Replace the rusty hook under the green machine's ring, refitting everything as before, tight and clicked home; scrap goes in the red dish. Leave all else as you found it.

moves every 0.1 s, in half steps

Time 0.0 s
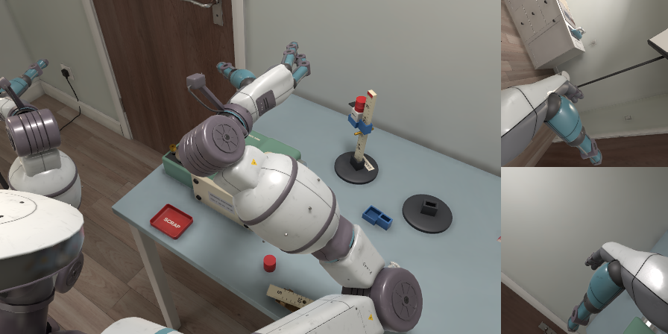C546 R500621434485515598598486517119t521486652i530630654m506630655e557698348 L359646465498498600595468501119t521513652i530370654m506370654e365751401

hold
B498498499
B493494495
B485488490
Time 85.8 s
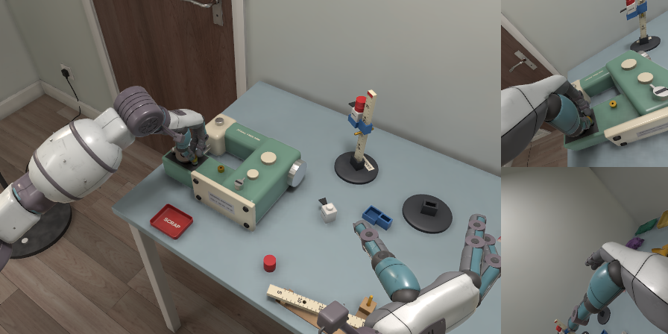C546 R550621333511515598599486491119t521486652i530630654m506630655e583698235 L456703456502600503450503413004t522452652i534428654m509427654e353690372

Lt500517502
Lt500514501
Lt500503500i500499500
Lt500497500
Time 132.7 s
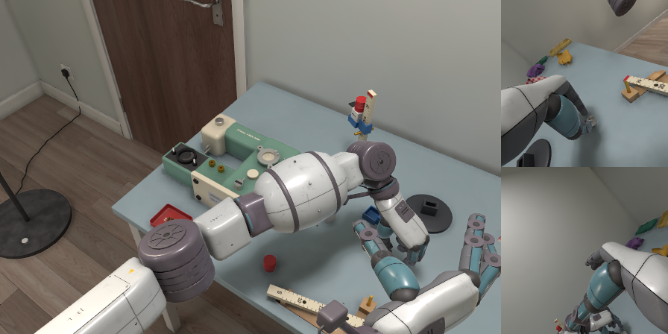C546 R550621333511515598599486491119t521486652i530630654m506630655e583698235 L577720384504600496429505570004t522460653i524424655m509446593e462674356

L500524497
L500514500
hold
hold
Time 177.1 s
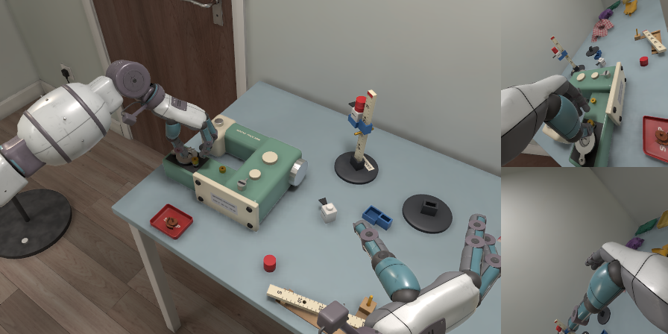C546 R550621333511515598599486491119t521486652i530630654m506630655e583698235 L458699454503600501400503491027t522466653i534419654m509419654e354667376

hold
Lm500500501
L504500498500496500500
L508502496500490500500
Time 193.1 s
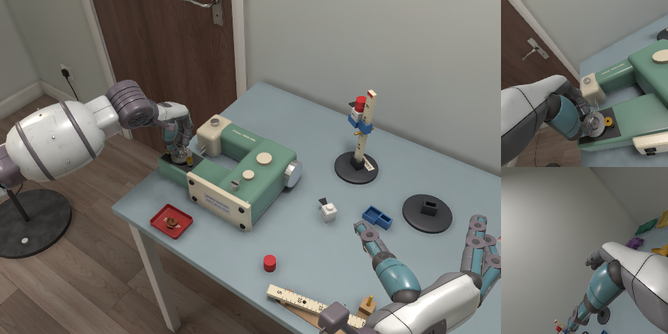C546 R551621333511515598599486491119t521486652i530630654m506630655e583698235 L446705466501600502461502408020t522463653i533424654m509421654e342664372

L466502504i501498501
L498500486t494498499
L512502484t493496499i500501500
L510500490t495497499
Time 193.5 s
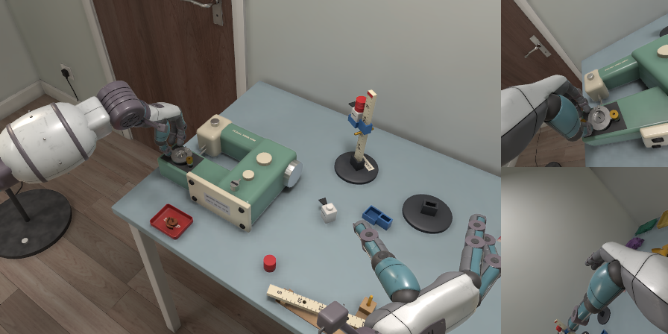C546 R550621333511515598599486491119t521486652i530630654m506630655e583698235 L441705466501600503462503408023t522464653i534420655m509421655e339664371

L505500494t499499500
Lt501500500
Lt502501500
hold
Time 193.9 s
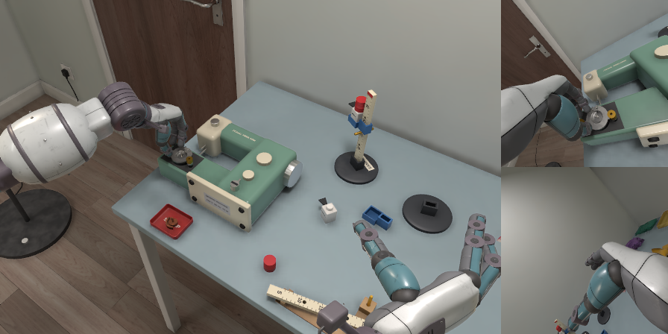C546 R550621333511515598599486491119t521486652i530630654m506630655e583698235 L442705465501600503462503408022t521463653i534421655m509421655e339664371

hold
L494500501
L486500502
L482502504
L483502502
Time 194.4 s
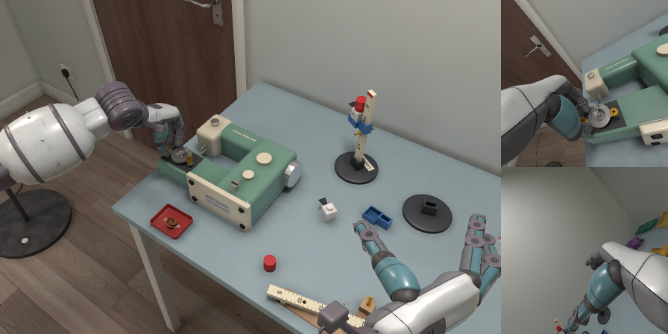C546 R550621333511515598599486491119t521486652i530630654m506630655e583698235 L440705466501600503462503408022t521463653i534421655m509421655e338664370

L490502500
hold
hold
Lt500499500i499503500m500502500
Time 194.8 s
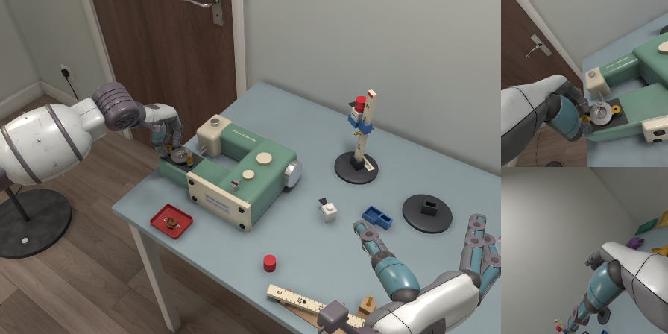C546 R550621333511515598599486491119t521486652i530630654m506630655e583698235 L438706466501600502462503408022t521463653i534421655m509421655e337665370

Lt500496500i500506500m500505500
Li500506500m500505500
Lt500496501i500506500m500505500
Lt500496501i500506500m500505500
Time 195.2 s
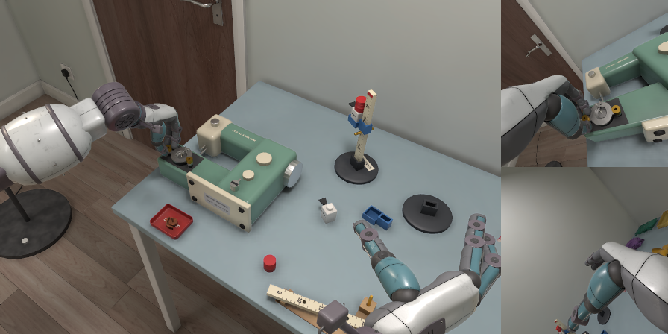C546 R550621333511515598599486491119t521486652i530630654m506630655e583698235 L438706466501600502462503408012t521460654i534428655m509427655e337665370

Lt500501500i500506500m500505500
Li500507499m500501499
Lt500491497i499504498m500503498
Lt502479494i498507497m499507496
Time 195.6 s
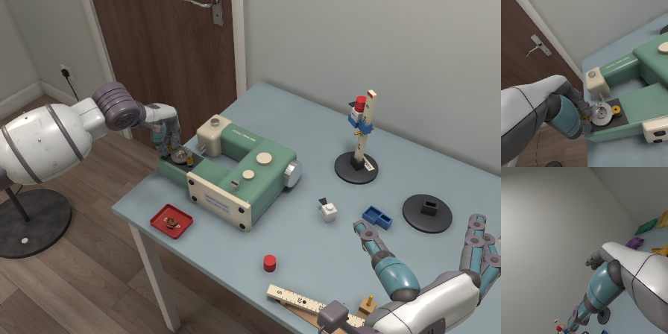C546 R550621333511515598599486491119t521486652i530630654m506630655e583698235 L438706466501600502462503408008t521459653i534432655m509429654e337665370

Lt503470490i497510495m499512494
Lt503477493i498509497m499510496
Lt502477492i497510496m500510495
Lt502475491i497511496m499512495
Lt503472490i497513495m499513494
Lt503472489
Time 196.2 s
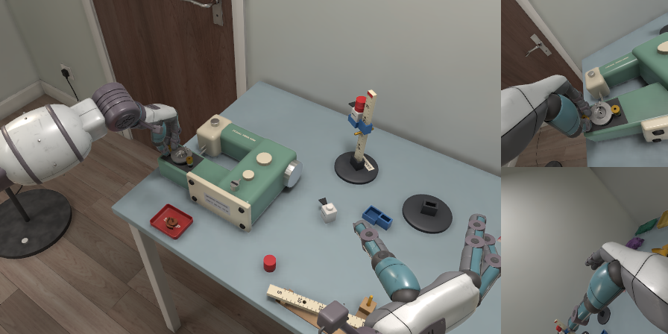C546 R550621333511515598599486491119t521486652i530630654m506630655e583698235 L438706465501600502461502408005t522456653i534432655m508429654e337665370

hold
hold
L499500504500508500500e497494498
L499498504501516498500e494492498
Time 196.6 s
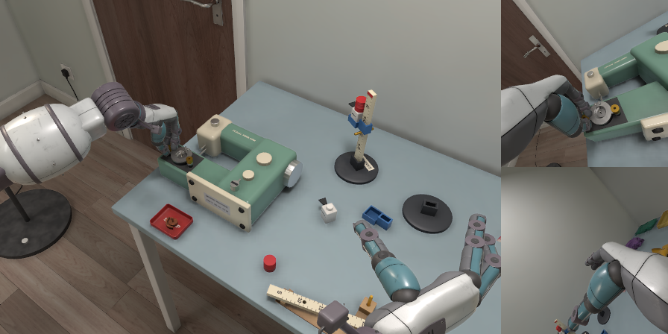C546 R550621333511515598599486491119t521486652i530630654m506630655e583698235 L438706465501600502458502409004t523456653i534433654m508430654e337664370

L499498504501522498500
L499500504500526500500
L499498504500530500500
L500498503501534498500t501473489i497511495
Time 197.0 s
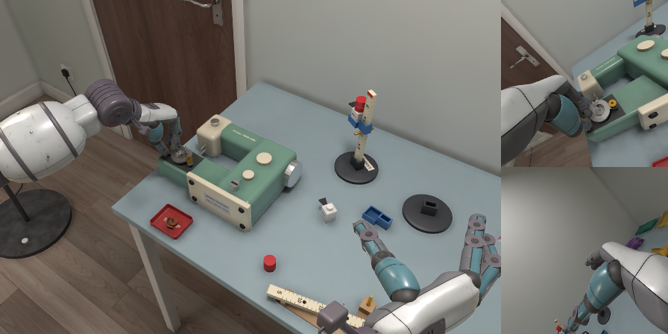C546 R550621333511515598599486491119t521486652i530630654m506630655e583698236 L438706465501600502444502417004t523456653i534433654m508430654e336664370

L500498503501534498500
L502500504500534500500
L502498504500534500500
L502498504501534498500
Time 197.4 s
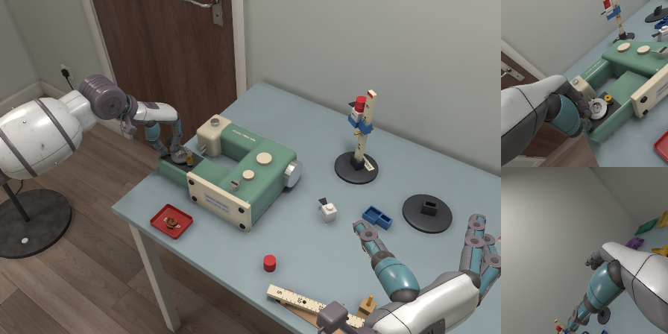C546 R550621333511515598599486491119t521486652i530630654m506630655e583698236 L438706465502600502423503436004t523456653i534434654m508430654e336665370

L502498504501530498500
L502498504500526500500
Lt500472489
L502498504498506499500
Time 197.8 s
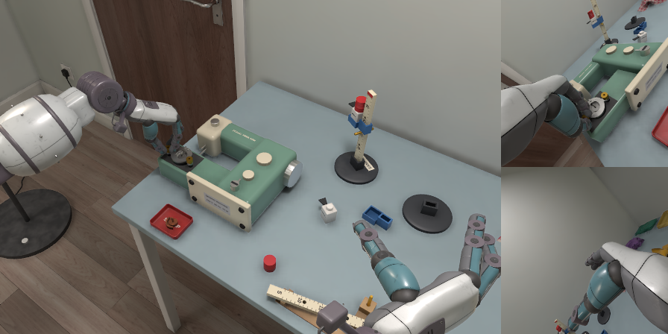C546 R550621333511515598599486491119t521486652i530630654m506630655e583698236 L438706465502600502415502448004t523456653i534434654m508430654e338667371

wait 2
Lt500475491i498509497m500511495
L503496502t500489497i499504499m500505498
Lt500501500i499500500m499500500e500490500
L503496502i500500499m500499500
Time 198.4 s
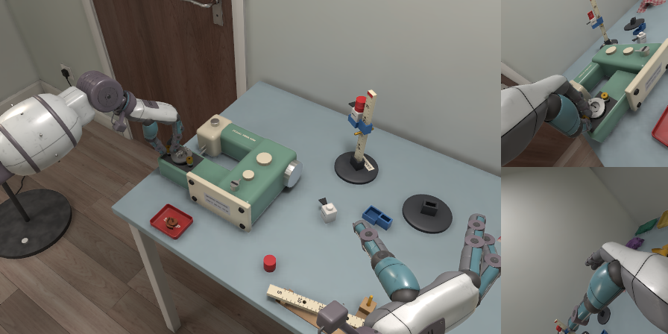C546 R550621333511515598599486491119t521486652i530630654m506630655e583698235 L438706465502600501415503448006t522458654i534433654m508430654e339666371

L502494501i500499500
L500492503t500499500i500499500m500499500
L500482503t500500499i500498500m500498500
L500474500t500503499i500493500m500494500
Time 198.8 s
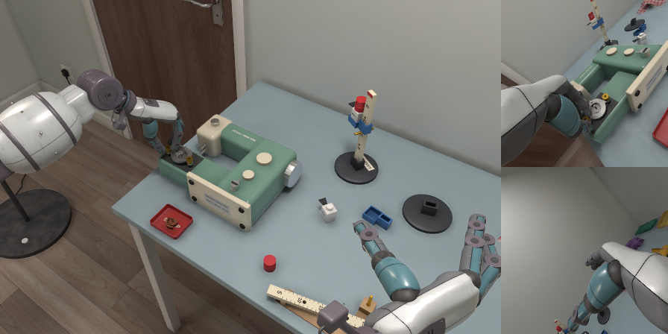C546 R550621333511515598599486491119t521486652i530630654m506630655e583698235 L439704466502600501415503448010t522460654i534431654m508428654e339665371

L500470500t500507499i500488500m501491500
L500472500t499505500
L500484500
L500496500
